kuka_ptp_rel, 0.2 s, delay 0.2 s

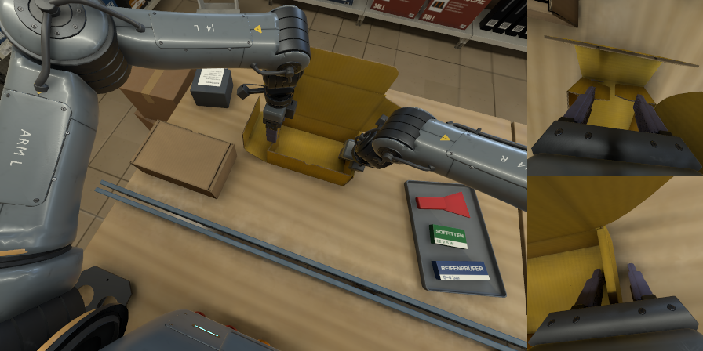R joints 106 25 -122 99 -56 -11 -19, 579 -138 885, 38 0 -92, 2 -100 0, 44. L joints 108 16 -115 80 -72 20 64, 561 107 946, 1 -1 -100, 100 1 1, 70. Torso joints 359. Base. Camera 213 19 1466, 34 12 -93, 34 -94 0

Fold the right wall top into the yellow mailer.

R: PTP_REL {A1 1.02, A2 -0.36, A3 -1.00, A4 0.35, A5 0.59, A6 0.61, A7 0.63}
L: PTP_REL {A1 0.11, A2 0.03, A3 0.03, A4 0.03, A5 -0.09, A6 0.08, A7 -0.01}
L: GRIP(69.6)
SET_torso({t1 -1.1})
